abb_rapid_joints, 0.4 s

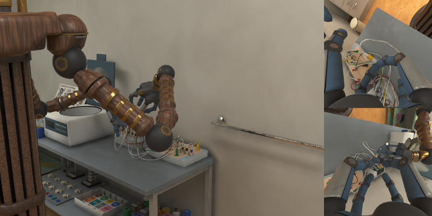R joints 64 48 -74 122 88 -87 7, 562 -106 318, 0 71 -71, 71 49 50, 44, tips 0 -32 179, 32 0 179, 0 32 179, -32 0 179. L joints 54 40 -81 115 73 -85 43, 564 9 198, -5 -65 -76, -99 13 -5, 0, tips 0 7 165, 117 0 176, 0 -8 165, -116 0 177. Torso joints 433. Base. Camera -650 -1413 755, 71 66 -24, 68 -73 -1
T_ROB_R: MoveAbsJ [63.6,48.4,-74.3,122.3,88.4,-87.4,7.1], vmax, fine, tool0;
T_ROB_R: g_MoveTo 44.2;
T_ROB_R: Set_thumb [0.0,-32.0,178.7];
T_ROB_R: Set_index [31.9,-0.1,178.9];
T_ROB_R: Set_middle [0.2,31.7,179.0];
T_ROB_R: Set_ring [-32.3,0.2,178.5];
T_ROB_L: MoveAbsJ [54.2,39.8,-81.2,115.0,73.1,-85.1,42.8], vmax, fine, tool0;
T_ROB_L: g_MoveTo 0.0;
T_ROB_L: Set_thumb [0.0,7.1,164.5];
T_ROB_L: Set_index [116.8,0.2,176.3];
T_ROB_L: Set_middle [0.3,-7.7,164.7];
T_ROB_L: Set_ring [-116.5,0.2,176.8];
Set_torso [432.8];
Set_base [0.0,0.0,0.0];

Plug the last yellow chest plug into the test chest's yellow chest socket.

T_ROB_R: MoveAbsJ [61.9,45.5,-77.4,121.6,83.6,-85.4,7.0], vmax, fine, tool0;
T_ROB_R: g_MoveTo 44.7;
T_ROB_R: Set_thumb [0.0,-31.9,178.7];
T_ROB_R: Set_index [32.3,-0.3,179.3];
T_ROB_R: Set_middle [0.2,32.3,179.4];
T_ROB_R: Set_ring [-32.4,0.2,178.5];
T_ROB_L: MoveAbsJ [58.1,35.4,-81.7,116.1,72.1,-83.4,46.6], vmax, fine, tool0;
T_ROB_L: Set_thumb [0.0,-12.8,145.5];
T_ROB_L: Set_index [116.1,0.2,176.5];
T_ROB_L: Set_middle [0.3,21.3,134.7];
T_ROB_L: Set_ring [-116.4,0.2,176.7];
Set_base [0.0,0.1,0.0];
